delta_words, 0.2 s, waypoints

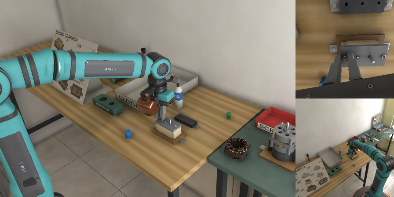R -13 692 996, -1 100 0, 82 1 -58, 14. Camera 762, -5 52 85, 100 9 0

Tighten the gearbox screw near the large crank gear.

R left 1 ccw 54
